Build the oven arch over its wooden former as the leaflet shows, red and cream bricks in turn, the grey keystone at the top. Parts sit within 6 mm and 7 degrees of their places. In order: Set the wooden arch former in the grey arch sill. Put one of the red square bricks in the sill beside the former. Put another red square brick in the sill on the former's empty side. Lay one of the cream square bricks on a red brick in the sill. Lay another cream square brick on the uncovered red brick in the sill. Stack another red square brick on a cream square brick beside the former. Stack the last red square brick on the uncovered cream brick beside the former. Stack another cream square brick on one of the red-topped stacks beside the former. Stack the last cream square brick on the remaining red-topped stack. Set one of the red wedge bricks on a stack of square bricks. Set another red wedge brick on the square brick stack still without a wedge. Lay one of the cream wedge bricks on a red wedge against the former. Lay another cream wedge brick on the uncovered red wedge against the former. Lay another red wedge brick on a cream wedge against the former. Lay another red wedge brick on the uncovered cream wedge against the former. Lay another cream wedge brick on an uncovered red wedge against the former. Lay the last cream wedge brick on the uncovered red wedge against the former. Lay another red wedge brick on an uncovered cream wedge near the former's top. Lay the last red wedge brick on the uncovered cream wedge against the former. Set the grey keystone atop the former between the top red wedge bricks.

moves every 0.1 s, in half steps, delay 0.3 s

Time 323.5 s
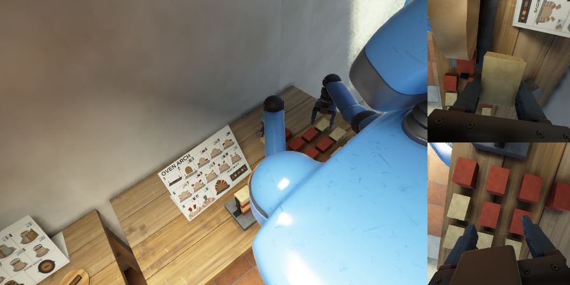C548 R596755486487597479415501552078e610687420 L536727451502599517443487581055e525697368

L534582464486500502500
L511566473490500499500
L498542482
L495518491
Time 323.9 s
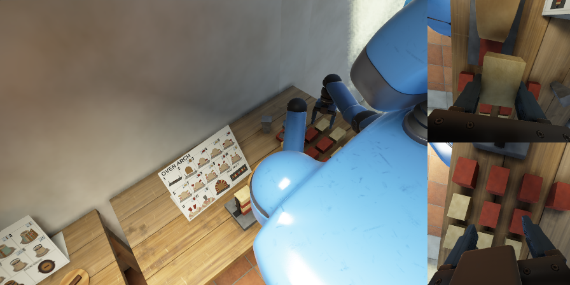C548 R596755486487597479415500553078e610687420 L554743447500600504444497582055e532696368

hold
hold
hold
L498504496
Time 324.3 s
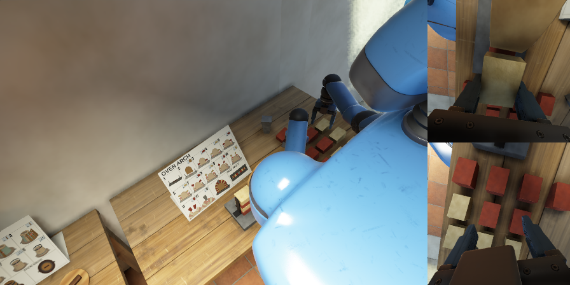C548 R596755486487597479415501552078e610687420 L554751443501600500443500582055e531697366

L493510495498500502500
L496512496
L498514500
L500516500
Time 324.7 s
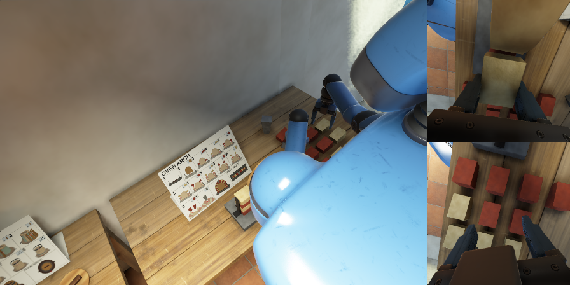C548 R596755486487597479415500553078e610687420 L554752443500600500444500583055e531698366

L500518498
L502524498
L502526500
L500522500
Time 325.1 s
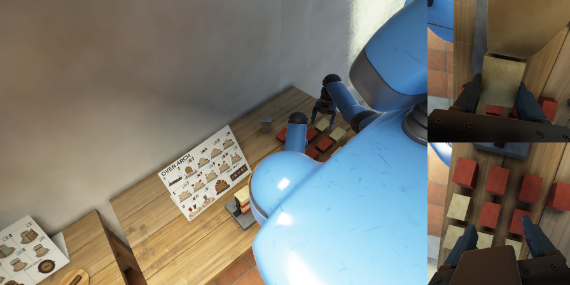C548 R596755486487597479415500553078e610687420 L554756443500600500444500583055e531697366

L500516500
L500508500
L500504500500500500523
hold
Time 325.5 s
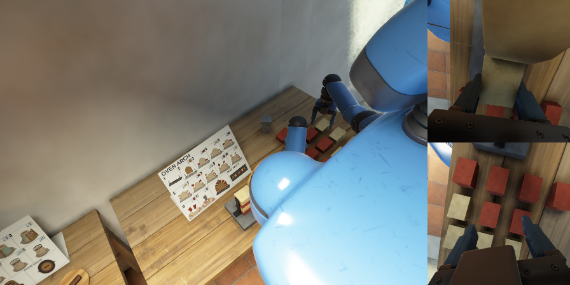C548 R596755486487597479415500553078e610687420 L554762443500600500444500583055e531697366

L500502498
L500502498500500500500
hold
hold
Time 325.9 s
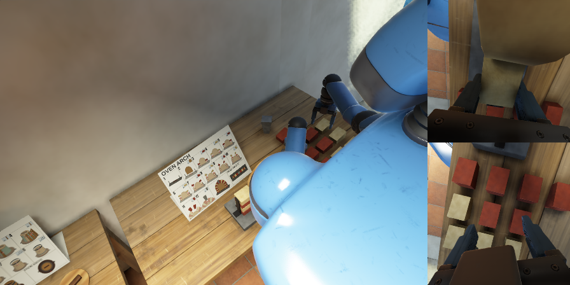C548 R596755486487597479415500553078e610687420 L554762443500600500444500583055e531697367

hold
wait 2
L500482500
L500462500
L500448498
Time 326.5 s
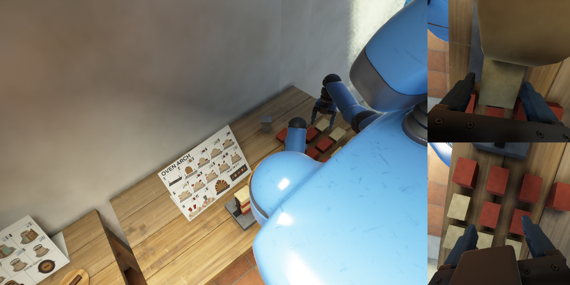C548 R596755486487597479415500553078e610687420 L554763443500600500444500583078e531697366

L500442498
L500450500
L500466500
L500482500
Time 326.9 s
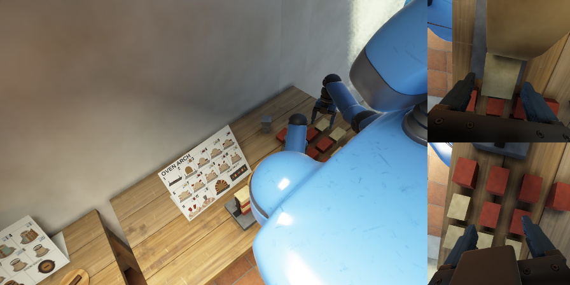C548 R596755486487597479415500553078e610687420 L554754443500600500444500583078e531698366

hold
hold
hold
B500499501
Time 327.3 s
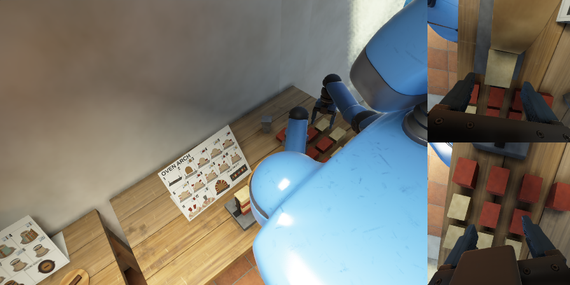C548 R596755486487597479415500553078e610687420 L554748443500600500444500583078e531697366

B500495503
B500490505
B500484507
B500478510
B501472512
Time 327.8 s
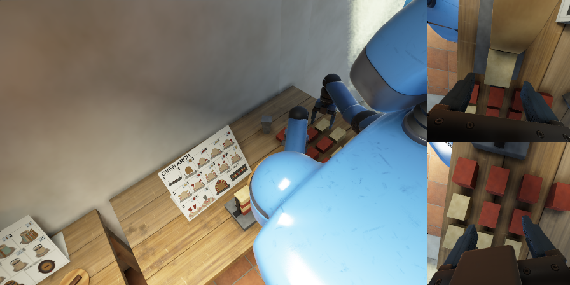C548 R596755487488597479415501552078e611687421 L554748443500600500443500582078e533697367

B501468514
B501464517
B501460519
B501456520
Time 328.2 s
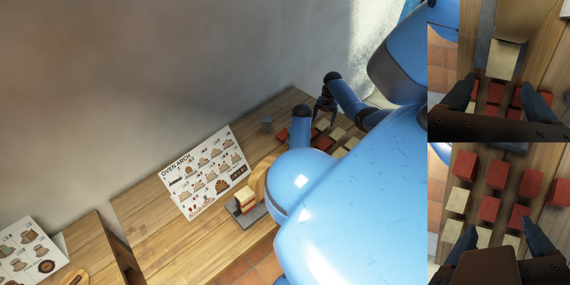C548 R600755492488597478413501549078e617687427 L560748447500600500440500580078e542697370

B501453522
B501449523
B501446524
B501445525
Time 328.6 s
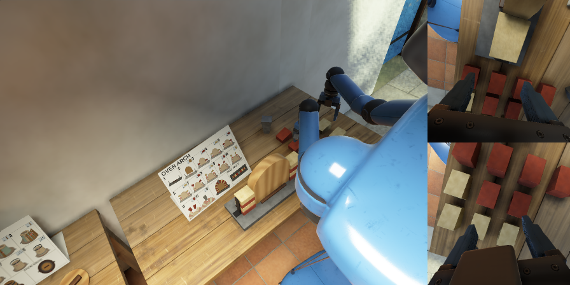C548 R606755501490597478410501544078e628687437 L568748453500600500436500577078e556697376

B502444526
B502443526
B502443527
B502443527
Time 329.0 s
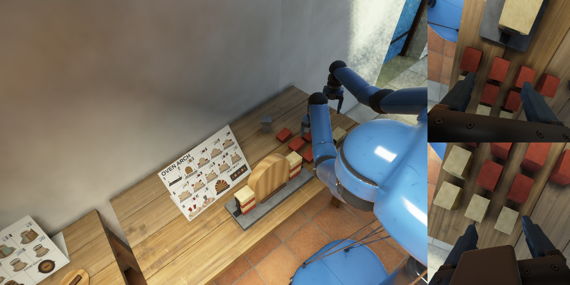C548 R614755513491597477407500537078e640687451 L580748462500600500430500572078e573697385

B502443526
B501445525
B501447524
B501449523
